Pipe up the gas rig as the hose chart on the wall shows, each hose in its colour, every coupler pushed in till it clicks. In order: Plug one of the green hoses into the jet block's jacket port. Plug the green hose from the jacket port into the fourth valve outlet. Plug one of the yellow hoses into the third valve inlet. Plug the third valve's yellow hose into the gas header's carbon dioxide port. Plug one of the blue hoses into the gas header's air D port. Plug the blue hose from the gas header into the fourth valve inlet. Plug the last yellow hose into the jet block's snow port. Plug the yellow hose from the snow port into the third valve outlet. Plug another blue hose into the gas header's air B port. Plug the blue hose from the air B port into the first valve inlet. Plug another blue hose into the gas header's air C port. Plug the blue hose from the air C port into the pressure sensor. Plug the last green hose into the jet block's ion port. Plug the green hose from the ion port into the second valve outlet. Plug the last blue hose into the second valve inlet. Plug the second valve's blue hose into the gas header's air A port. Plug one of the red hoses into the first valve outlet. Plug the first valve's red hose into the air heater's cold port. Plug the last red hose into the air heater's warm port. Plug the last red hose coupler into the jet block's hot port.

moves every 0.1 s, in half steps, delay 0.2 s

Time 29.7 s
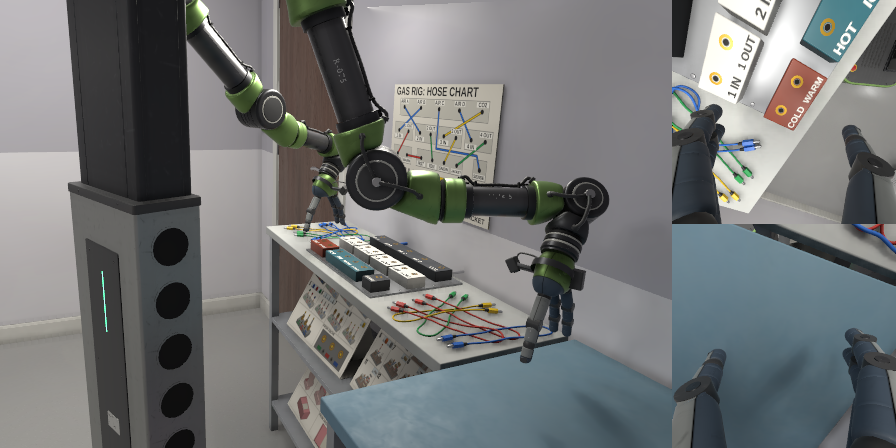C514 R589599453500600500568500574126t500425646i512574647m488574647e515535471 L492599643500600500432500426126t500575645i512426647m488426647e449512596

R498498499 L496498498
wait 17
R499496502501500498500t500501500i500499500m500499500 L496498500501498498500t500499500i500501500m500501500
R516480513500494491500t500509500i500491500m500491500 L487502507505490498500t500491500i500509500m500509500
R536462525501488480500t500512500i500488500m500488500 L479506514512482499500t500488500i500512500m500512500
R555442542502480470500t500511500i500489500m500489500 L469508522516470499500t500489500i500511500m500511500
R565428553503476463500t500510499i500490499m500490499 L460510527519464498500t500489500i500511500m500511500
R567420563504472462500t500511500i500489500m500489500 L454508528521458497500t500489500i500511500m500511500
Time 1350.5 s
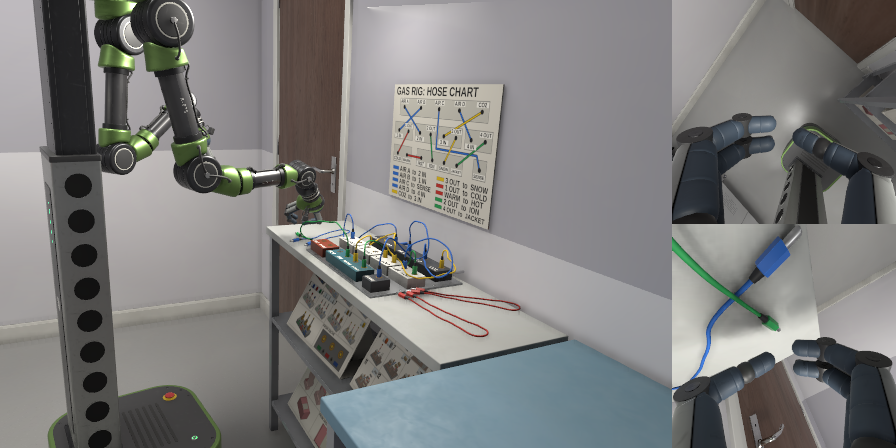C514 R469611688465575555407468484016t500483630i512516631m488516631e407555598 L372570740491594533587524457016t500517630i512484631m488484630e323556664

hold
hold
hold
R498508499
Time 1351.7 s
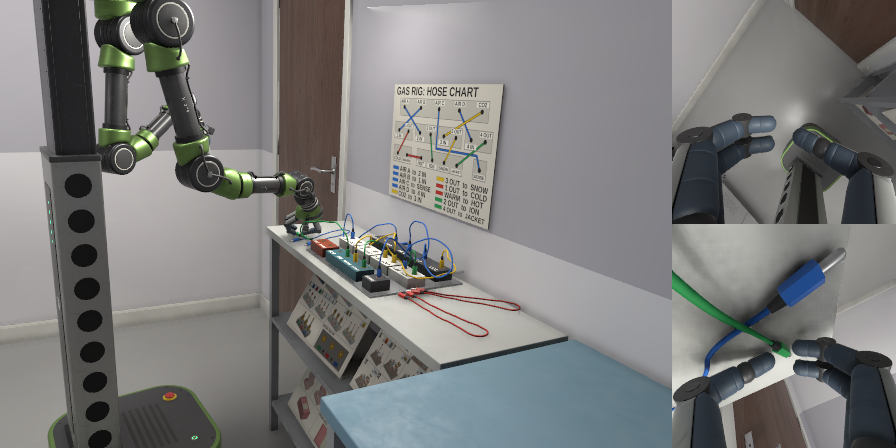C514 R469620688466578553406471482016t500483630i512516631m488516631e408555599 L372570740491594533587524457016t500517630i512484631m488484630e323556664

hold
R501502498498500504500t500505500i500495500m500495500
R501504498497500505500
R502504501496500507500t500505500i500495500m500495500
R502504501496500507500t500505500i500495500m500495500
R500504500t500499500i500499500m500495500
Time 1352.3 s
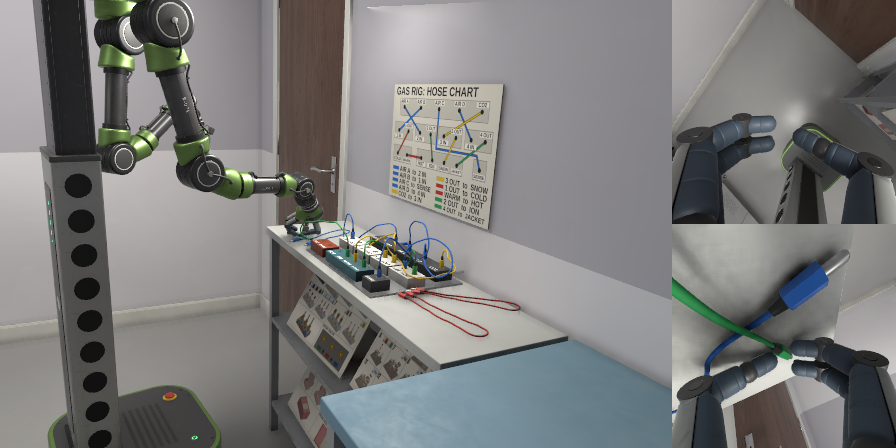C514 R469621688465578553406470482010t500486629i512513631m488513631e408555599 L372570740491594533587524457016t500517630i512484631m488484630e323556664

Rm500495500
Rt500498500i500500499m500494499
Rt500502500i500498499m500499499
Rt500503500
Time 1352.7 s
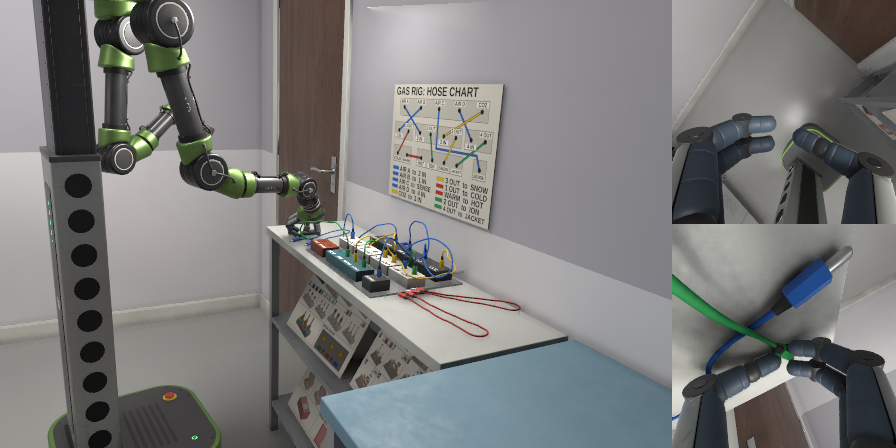C514 R469621688463577551407467483005t500488629i512512631m488509631e410554601 L372570740491594533587524457016t500517630i512484631m488484630e323556664

R499504497m500501499
Rm500500499
hold
hold
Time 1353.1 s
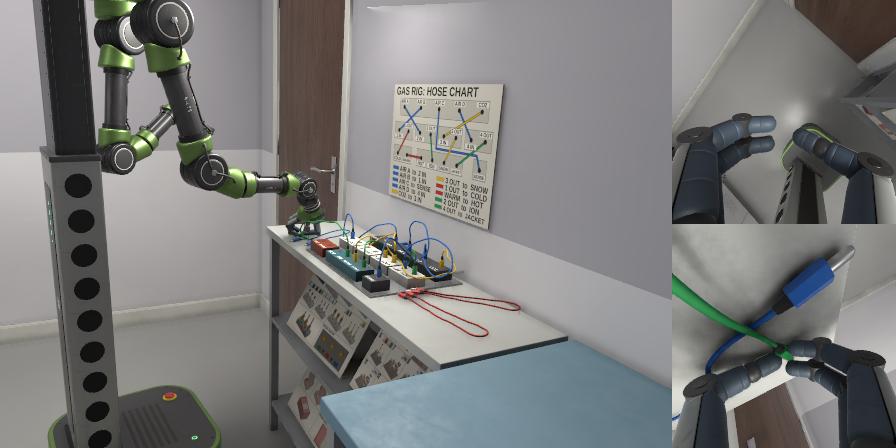C514 R469621688463577551407467483004t500490629i512513631m488508631e410554601 L372570740491594533587524457016t500517630i512484631m488484630e323556664

Rt500503498i500495498m500497498
Rt500507496i500492497m500494496
Rt500509494i500490496m500492495
hold
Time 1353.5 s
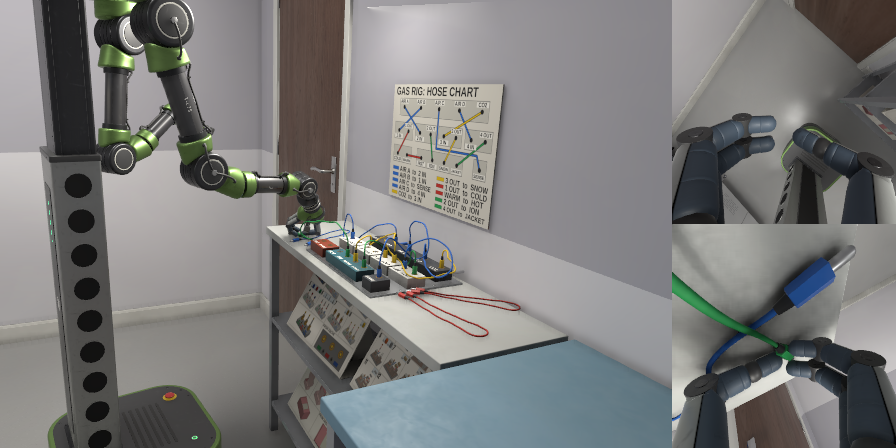C514 R469621688463577551407467483003t500490628i512513630m488508631e410554601 L372570740491594533587524457016t500517630i512484631m488484630e323556664

Rt500507496i500489495m500496498
R496502498t500506498m500498499
R496494498
R496486498m500498499
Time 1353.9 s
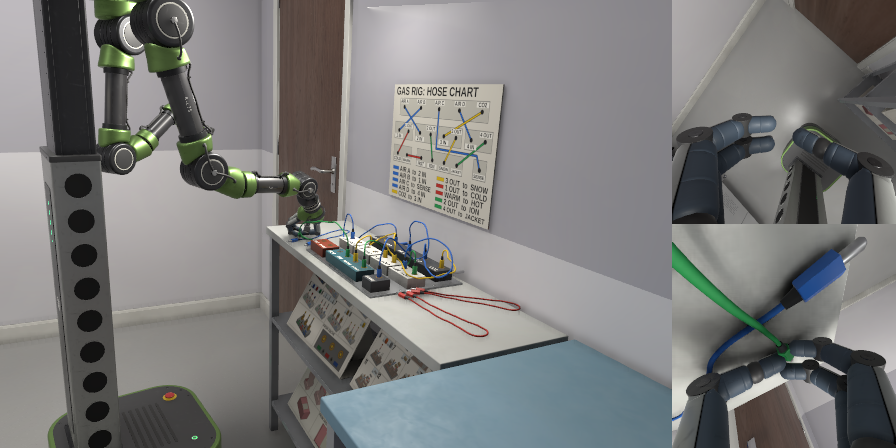C514 R469621688463577551407467483000t500493626i512513631m488503627e410554601 L372570740491594533587524457016t500517630i512484631m488484630e323556664

R498476499500500500500
R498470499t500503499i500490495m500499500
R499470497t500501500i500492496m500502501
R499476497
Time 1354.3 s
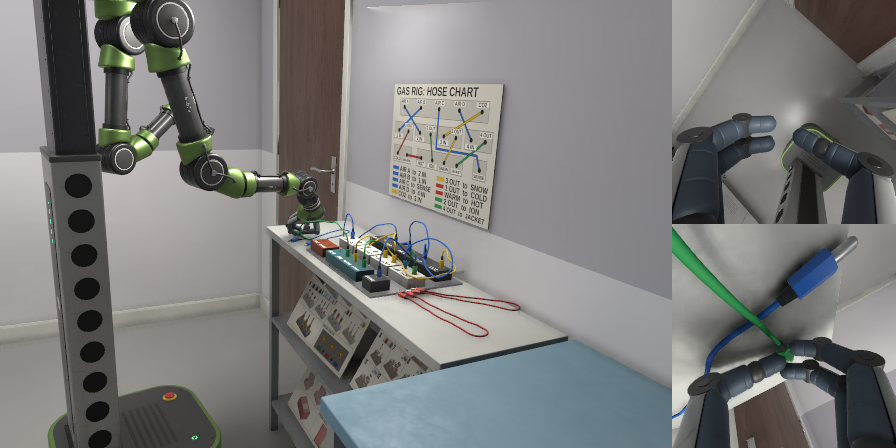C514 R469620688463578551407467483000t500493627i512513631m488502627e410554600 L372570740491594533587524457016t500517630i512484631m488484630e323556664

R499484497m500501501
hold
R498496499
hold
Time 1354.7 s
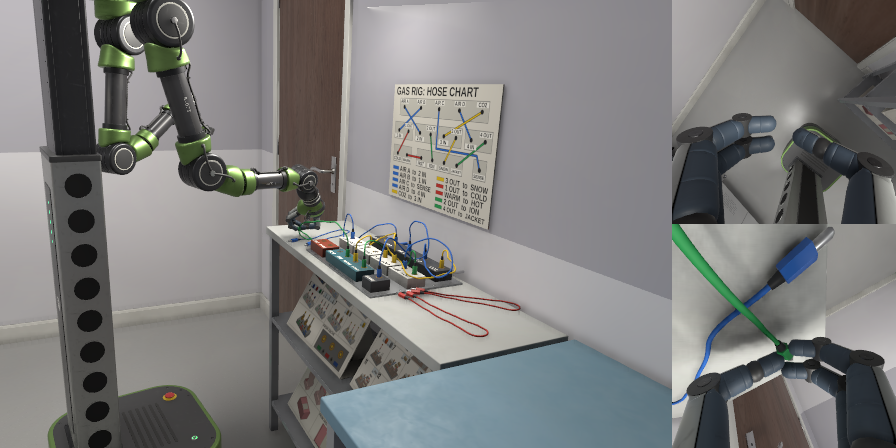C514 R469616688463578551407467483000t500492629i512513632m488504628e409554600 L372570740491594533587524457016t500517630i512484631m488484630e323556664

hold
R501476498499502502500
R504450493501504503500
R507420486504508506500
R510404476508514511500
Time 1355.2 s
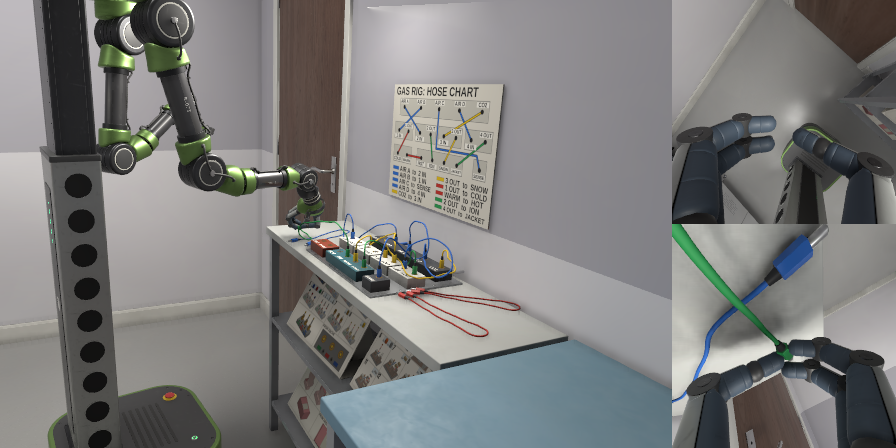C514 R469612688463577551407466484000t500492629i512513632m488504629e409554600 L372570740491594533587524457016t500517630i512484631m488484630e323556664

R515394467511520517500
R519392458514526521500i500491495m500499499
R523398451518534527500t500504498m500498499
R524408445519542532500t500505497i500490494
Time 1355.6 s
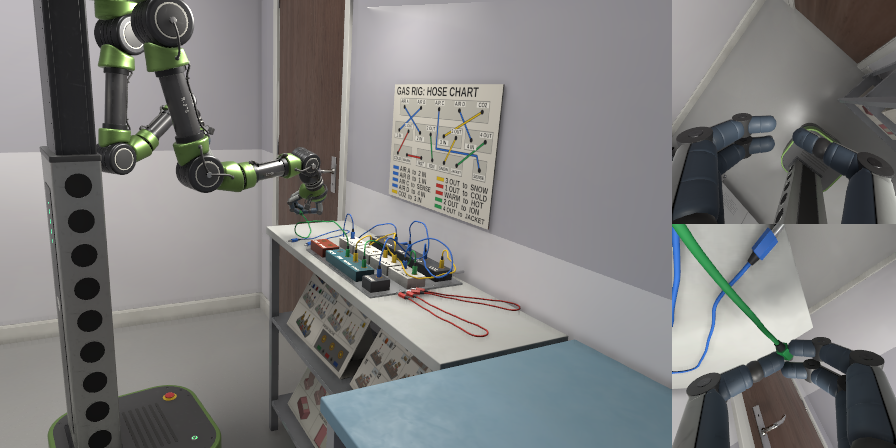C514 R472596684463571559409460491000t500492629i512512631m488504629e408555597 L372570740491594533587524457016t500517630i512484631m488484630e323556664

R526422444522546536500t500506496i500489493m500497498
R524436445523548539500t500507496i500488493
R523448447525550540500t500507496m500497498
R524454449525550540500t500506498m500499500
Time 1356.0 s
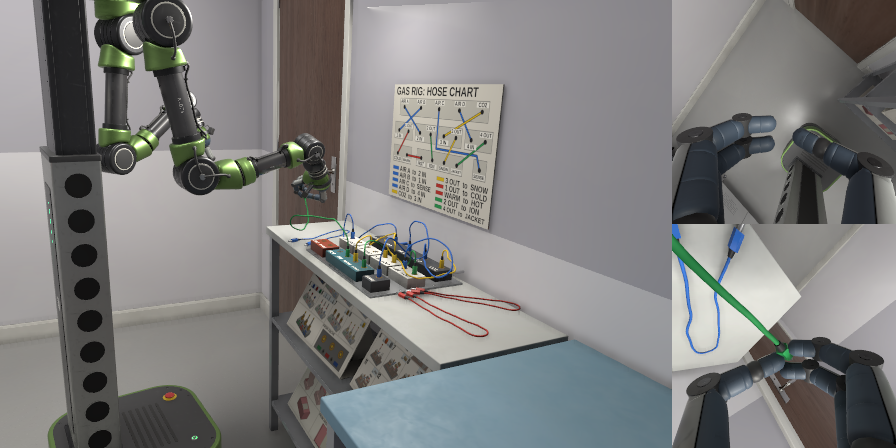C514 R476583676467559573416446506000t500492628i512512631m488502628e407556594 L372570740491594533587524457016t500517630i512484631m488484630e323556664

R524460449525550540500t500502500i500491495m500501501
R523462451525550540500t500501500i500492495m500502501
R521466450524550541500t500501500
R520468452524548541500
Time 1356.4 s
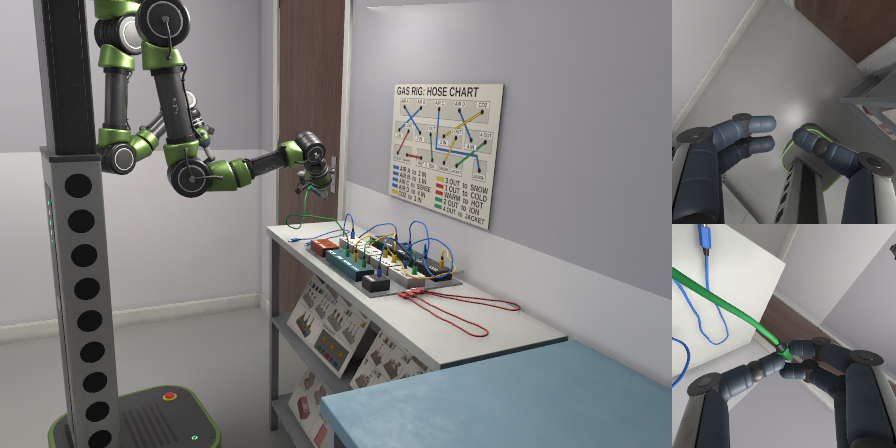C514 R481575667481539590437425519000t500492629i512512632m488503628e402557588 L372570740491594533587524457016t500517630i512484631m488484630e323556664

R520470452525548540500
R519472454525548540500
R519474454527548540500
R521476455526548542500
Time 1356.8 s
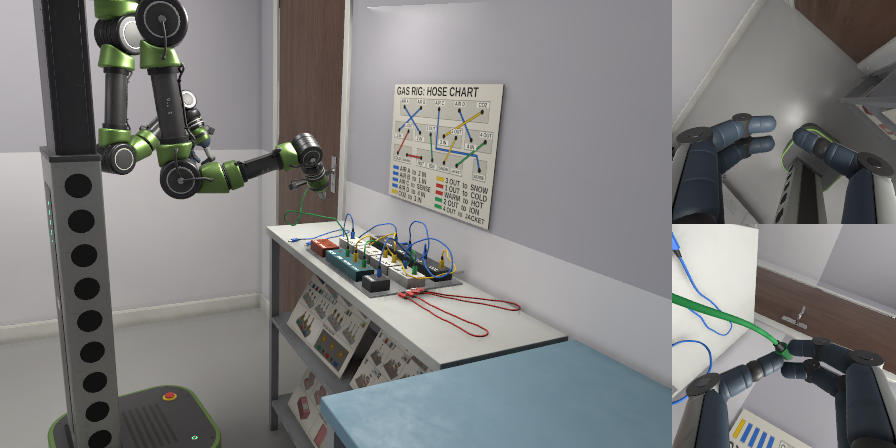C514 R485569660500524597462410522000t500491629i512512631m488504628e397557586 L372570740491594533587524457016t500517630i512484631m488484630e323556664

R521478455526548542500
R520478456526548542500
R519480458526548542500
R519484458526546542500
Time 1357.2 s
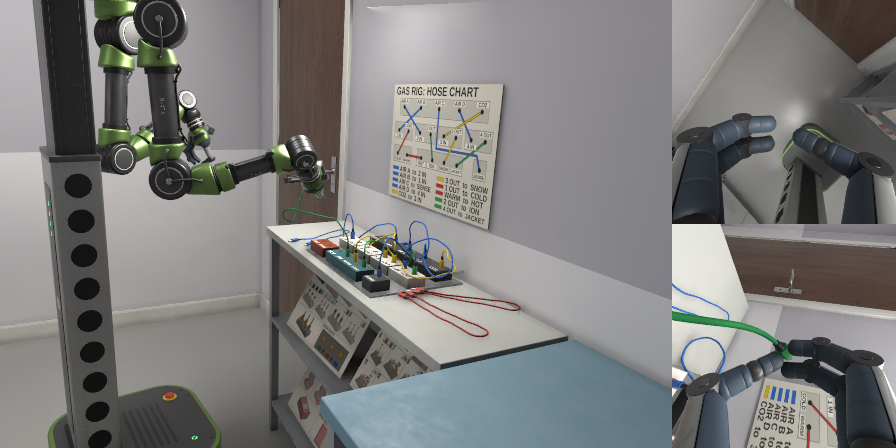C514 R488566654520514597487402517000t500491629i512512631m488504628e393557585 L372570740491594533587524457016t500517630i512484631m488484630e323556664

R521484459526546542500
R521488459527546543500
R522488462527546543500
R522490462527544543500
